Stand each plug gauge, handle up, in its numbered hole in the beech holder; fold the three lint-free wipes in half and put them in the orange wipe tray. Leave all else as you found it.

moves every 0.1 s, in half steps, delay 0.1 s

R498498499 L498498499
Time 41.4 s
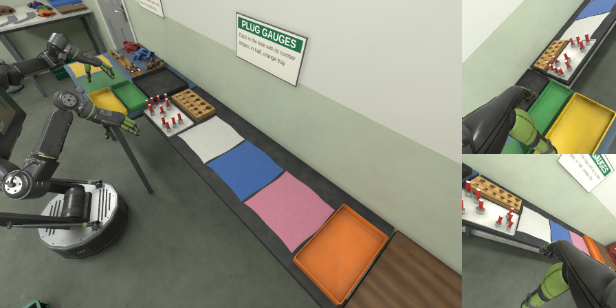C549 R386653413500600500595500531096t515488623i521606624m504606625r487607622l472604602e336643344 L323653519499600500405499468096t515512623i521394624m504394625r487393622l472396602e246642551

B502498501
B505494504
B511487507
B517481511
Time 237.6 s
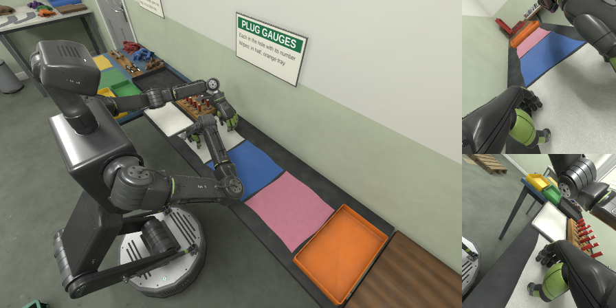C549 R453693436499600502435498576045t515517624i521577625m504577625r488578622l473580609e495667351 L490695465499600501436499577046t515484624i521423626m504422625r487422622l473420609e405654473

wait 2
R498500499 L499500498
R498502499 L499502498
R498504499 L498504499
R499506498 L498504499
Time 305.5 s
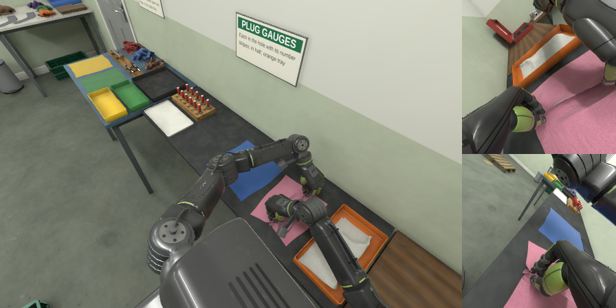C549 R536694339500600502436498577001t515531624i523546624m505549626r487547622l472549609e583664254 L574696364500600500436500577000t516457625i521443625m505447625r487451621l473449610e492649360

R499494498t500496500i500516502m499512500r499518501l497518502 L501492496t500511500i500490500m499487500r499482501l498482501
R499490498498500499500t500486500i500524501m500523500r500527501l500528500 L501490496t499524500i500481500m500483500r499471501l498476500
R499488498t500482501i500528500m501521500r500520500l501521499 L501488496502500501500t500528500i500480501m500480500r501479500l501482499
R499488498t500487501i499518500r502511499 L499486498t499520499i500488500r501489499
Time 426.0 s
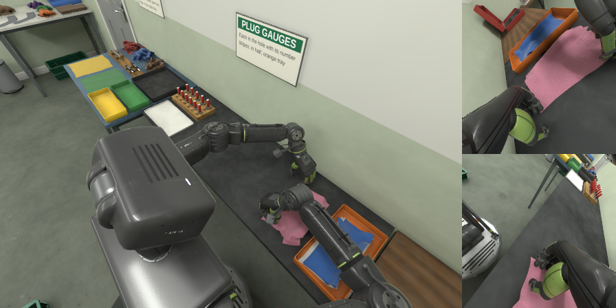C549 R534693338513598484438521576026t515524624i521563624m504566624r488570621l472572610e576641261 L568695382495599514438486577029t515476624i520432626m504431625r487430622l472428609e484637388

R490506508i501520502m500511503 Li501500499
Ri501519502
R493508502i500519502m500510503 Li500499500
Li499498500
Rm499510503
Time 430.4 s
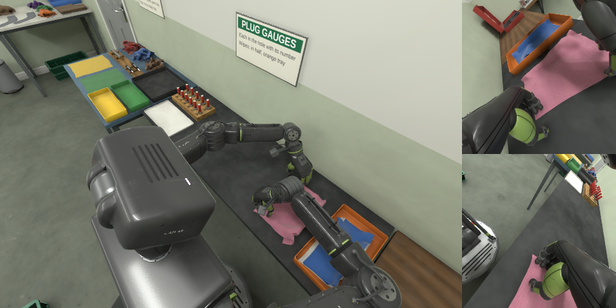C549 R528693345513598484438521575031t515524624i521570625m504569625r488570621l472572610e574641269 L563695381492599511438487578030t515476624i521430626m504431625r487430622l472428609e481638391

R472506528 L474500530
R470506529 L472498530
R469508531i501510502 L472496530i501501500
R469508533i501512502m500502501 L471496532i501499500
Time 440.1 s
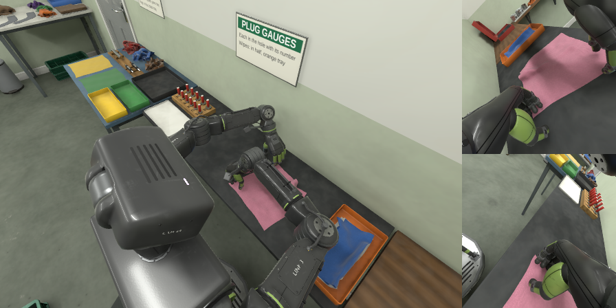C549 R503693375512598484438520576031t515524624i521570625m504570625r488570621l472572610e553643302 L541695409494600507450491586035t515477624i521426626m504429625r487429622l472427609e467641400

L485504525
L486504523
L487504519i501500500m500502500
Ri500506502 L487504517i501495501
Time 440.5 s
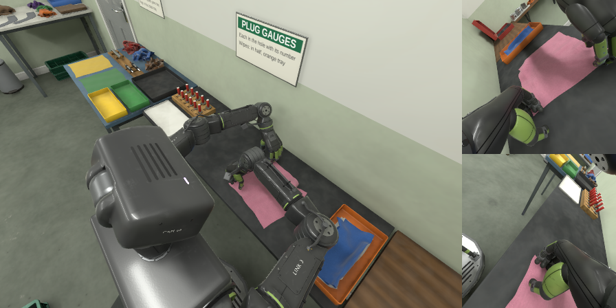C549 R503693376512598484438520576031t515524624i521569625m504570625r488570621l472572610e553643302 L538695413494600507449491586031t515477624i520436624m504426625r487429622l472427609e466640400

L488504515i501494501m500505500
L489506512i500495501
L490506508m500506500
Ri501506501 L492506506m500506500
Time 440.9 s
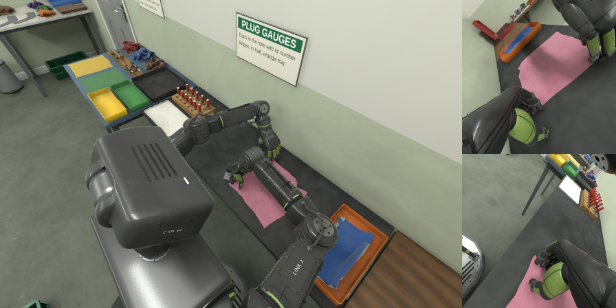C549 R503693376512598484438520576030t515524624i521569626m504570625r488570621l472572610e553643302 L537695416494600507450491586033t515477624i521430625m504426625r487429622l472427609e466640400

Lm500506500
Lm500506499
Lm500507499
hold
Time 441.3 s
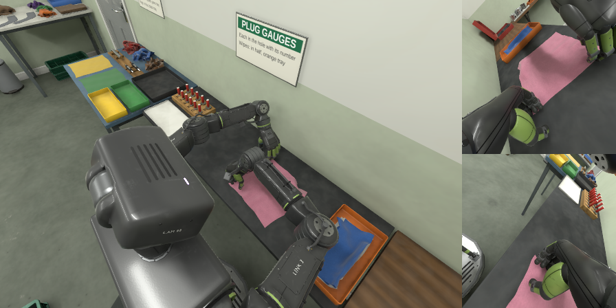C549 R503693376512598485438520576030t515524624i521569626m504570625r488570621l472572610e553643302 L536695416494600507450491586033t515477624i521429626m504428626r487429622l472427609e465640401

hold
Lm500499500
Ri501506500 L498506501502500501500m500496500
R500508494i501508500m500501500r500501500l500501500 L498502501i500502499
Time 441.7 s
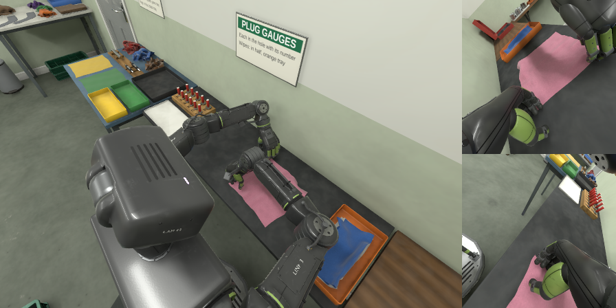C549 R503693376512598484438520576030t515524624i521569626m504570625r488570621l472572610e553643302 L536695417494600507449491586031t515477624i521428626m504434625r487429622l472427609e465640401

R500504494 L496498501
R500496494 L499488498i500503499
R499486496 L502472492i500501500
R500476494t500497501i500508501m500502501r500502500l500502500 L506462483t500502500i500498500m500498500r500498500l500498500
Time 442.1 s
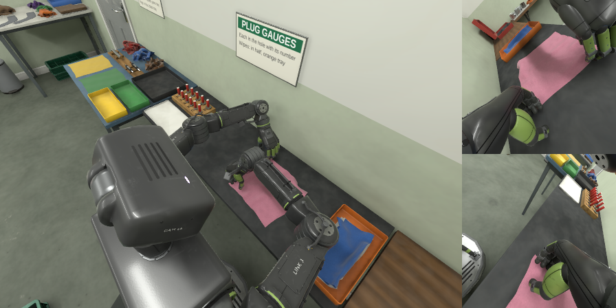C549 R503693375513598484438521575032t515524624i521572625m504571625r488571621l472573610e553642302 L536695417493599508449490586032t515477624i521430625m504430625r487429622l472427609e465640401

R505468487504502501500i499500500m500502500e517470492 L514468471501498498500
R515472481506502502500t500495500i499499499m500504500r500505500l500504500e527464482 L523478460499498498500t500505500i500495500m500495500r500495500l500495500
R521480476505502503500e530482473 L527488453496498499500
R524488473505504505500t500495500i500502500m500506500r500506500l500506500e529500468 L530494450497498497500t500506500i500494500m500494500r500494500l501494500
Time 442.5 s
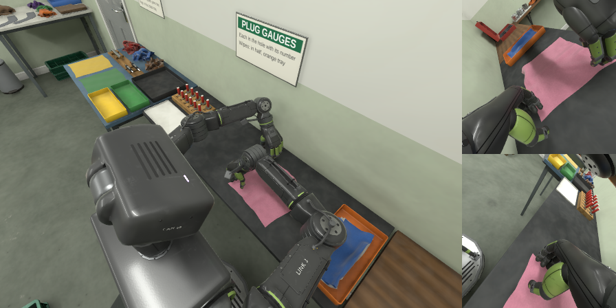C549 R505687373512598486438519576039t515521625i521576626m504573625r488573622l472575610e557637299 L539689412495600508448491585036t515479624i521428625m504427625r487427622l472425609e464638401

R526492472505504505500t500496500 L527494451497496497500
R524494471505502503500t500496500i500503500m500504500r500503500l500504500 L527496451t500504500i500496500m500497500r500497500l500496500
R524494471507502504500 L527494451499498498500m500498500
R525496469507504504500i500501500r500501500 L527496451497498497500
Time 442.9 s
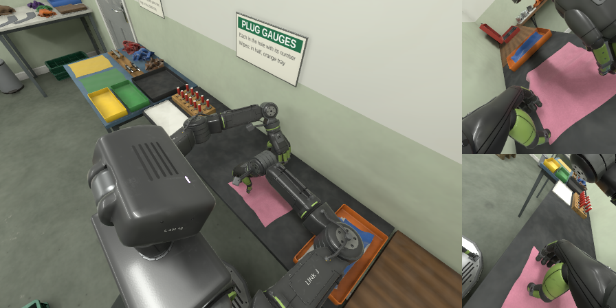C549 R510685368508599489439513578047t515516624i521578625m504579625r488579622l472581610e563637292 L546688401496600505446493584048t515485624i521422625m504422625r487421622l473419609e466639400

R525498469505504505500 L527496451497496497500
R524498471505502505500 L527498451497496497500e515500491
R524500471505502503500 L527500453497498497500
R522500471505504503500 L526502455497498497500
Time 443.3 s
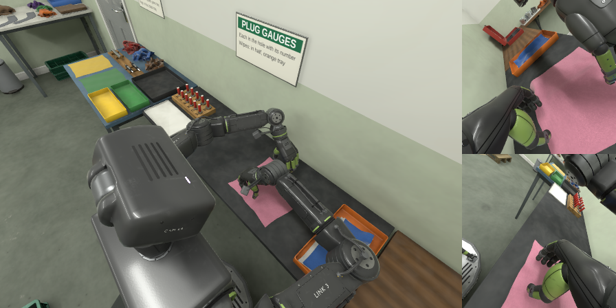C549 R516685362504600494441507580050t515515624i521579625m504579625r488580621l472582610e569639282 L552688391498600503444496583050t515486624i521421625m504420625r487421622l472418609e469640398

R517502473505504503500 L522504462
R514500479503502503500 L518500470499498498500
R510500486 L512500478
R506500493502500501500 L505500487
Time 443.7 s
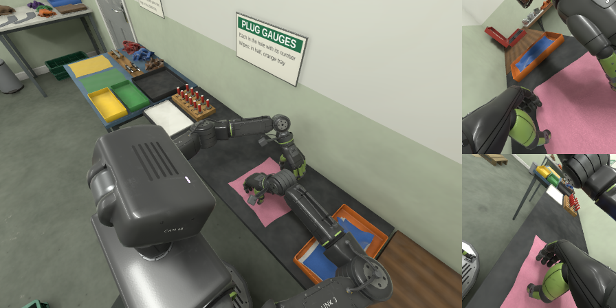C549 R520686357502600498443503582050t515515624i521579625m504579625r488580621l472582610e572641274 L557688383499600501443499582050t515486624i521421625m504420625r487421622l472418609e473641396

R501498496 L502498494
hold
R499498498
hold
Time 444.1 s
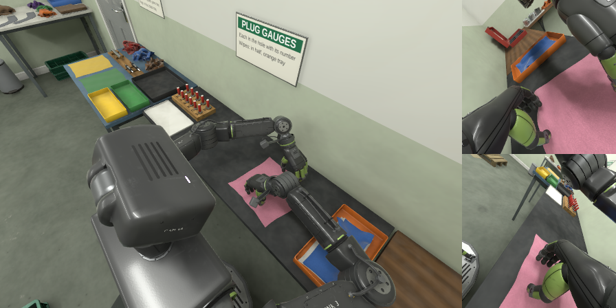C549 R521686356502600499443502582050t515515624i521579625m504579625r488580621l472582610e573642272 L558689381500600501443499582050t515486624i521421625m504420625r487421622l472418609e473642396

hold
hold
R501498498 L499498498
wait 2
R498504499t500503500i500497500m500497500r500497500l501498500 L496502499t500497500i500503500m500503500r500502500l500503500
R498510501t500505500i500498500m501499500l501497500 L494506500498500499500t500495500i500502500m500501500
R497514505t500502500i500497500m500497500 L493512502t500497500i500503500m500503500r500502500
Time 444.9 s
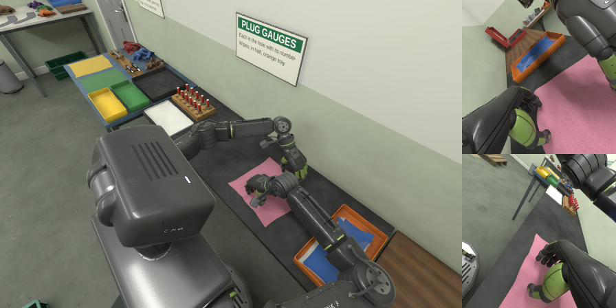C549 R521687356502600499443502582047t515516624i521578625m504578625r488579622l472581610e573642272 L558689381500600501443499582048t515485624i521422625m504422625r487421622l472419609e473642396

R497516505501500502500t500506500i500497500 L493514502t500494499i500502500m500501500
R499518504t500499500i500499500m500499500 L495516503t500501500i500499500m500499500
R499518502t500499500 L496516501499502498500t500501500i500500501m500501500
R498516499 L498512499
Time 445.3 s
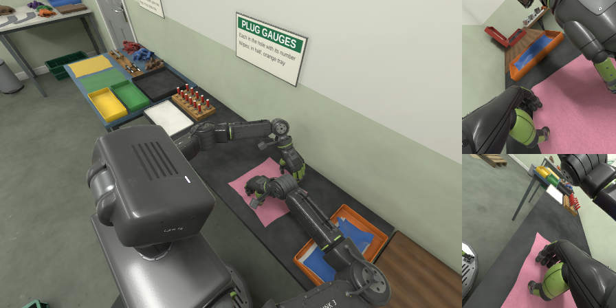C549 R521691357500600499443501582042t515519624i521576625m504576625r488577622l473579610e572644273 L557693382500600500443500582043t515481624i521423625m504422625r487423622l472421609e472644396

R499512498 L498508499
L499504498
hold
R500498500
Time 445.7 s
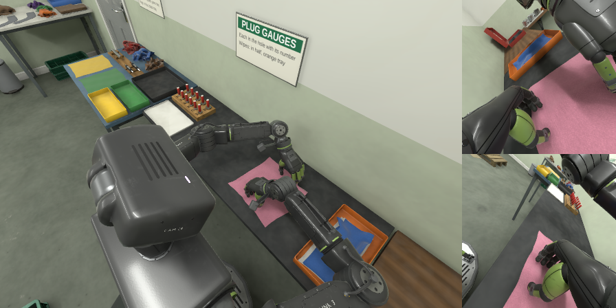C549 R520693357500600499443501582044t515517624i521576625m504576625r488577622l473579610e571646273 L557695382501600499444501583043t515482624i521424626m504424625r487423622l472421609e472646395

hold
hold
R499500498 L499502498
R499504498 L499504498
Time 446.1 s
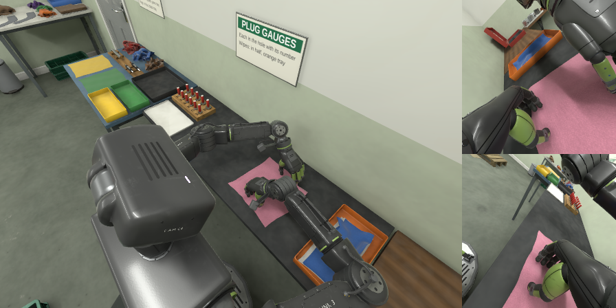C549 R521693358500600499443501582044t515517624i521576625m504576625r488577622l473579610e571646273 L557695382501600499444501583043t515482624i521424626m504424625r487423622l472421609e472646395

R499506498 L499504498
R499506498 L501504498
R499508498 L501506498
R499506498500500500500 L498506499
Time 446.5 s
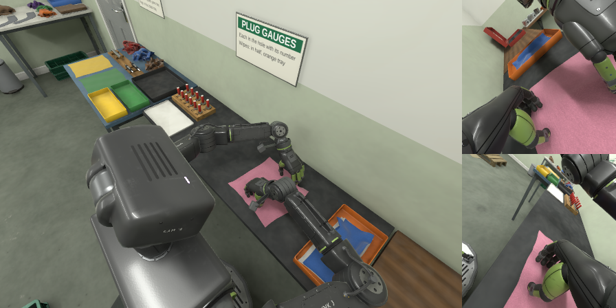C549 R520694358500600500443500582043t515517624i521576625m504576625r488577622l473579610e571647272 L557696382501600499444501583044t515483624i521424626m504424625r487423622l472421609e472646395

hold
R501508498i500501500 L498506499
Rm500501501 Lt500500501
Rt500501500r500496500l500496500 Li500502499r500504500l500504500
R501506496t500507499i500497500m500499500r500494500l500494500 Lt500494500i500505499m500501500r500507500l500507500
Rt501514498i500493499m500497499 L499508498t501487498i500508499m500503500
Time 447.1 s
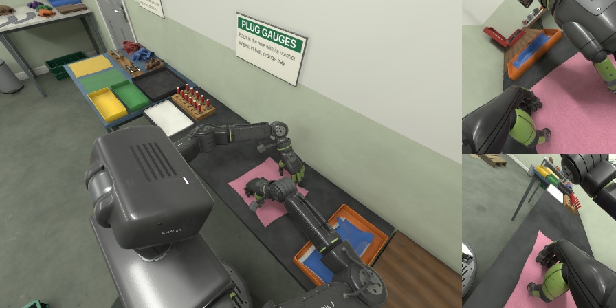C549 R520694358500600500443500582043t515517624i521575625m504576625r488576622l473578610e571647272 L557696382501600500444501583044t515483624i521424626m504424625r487423622l472422609e472646395

R502506494t501518497i500491499m500496499 L499506498t501482496i500509498m500505499r500504500
Rt501514497i500490498m500495499r500498500l500498500 L499506496t501482496i500507499m500505499r500503500l501502500
R504506493t501509498i500490499m500495500r500497500l500497500 L502504492t501484497i500506499m500505499r500503500l500503500
R504508491t500505499i500490499m500495500r500496500l500496500 Li500504500m500504500r500504500l500504500
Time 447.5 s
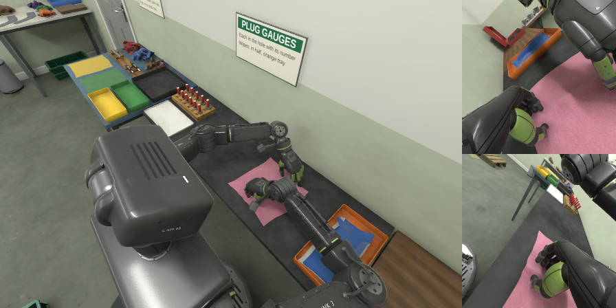C549 R520694358500600501443499582024t516533622i521572625m504572624r488571621l473573610e571647272 L557696383501600500443501582025t516471622i521434624m504428624r487430622l472428609e472646395

Rt500504500i500491499r500496500l500496500 L499502496t500495499i500503500m500504500r500504500l500505500
R503508490t500504500i500489499m500496500r500496500l500496500 L499504496t500496499i500504500m500504500r500504500l500505500
R503508490i500489498m500497500r500496500l500496500 Lt500496499i500504500m500504500r500504500
R504508491t500504499i499489498m500496500r500496500l500496500 Lt500496500m500504500r500503500l500503500
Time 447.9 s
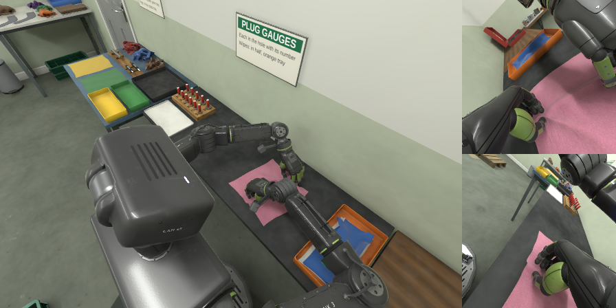C549 R521694357500600501443499582014t516539621i521569625m504567624r488566621l473568610e571647271 L558696381501600499444501583010t516461620i521439623m504433624r487435622l472433609e472646395

Rt500504499i499489498m500496500r500496500l500496500 L498506499t500497500i500503500r500503500l500503500
R504508493r500497500 Lt500497500i500504500m500504500r500503500l500503500
R504508493t500503499i500491498m500497499r500497500l500497500 L496508499t500497499i500504499m500504500r500503500l500503500
R504508491t500503499i500491498r500497500l500497500 Lt500497499i500504499m500504500r500503500l501503500
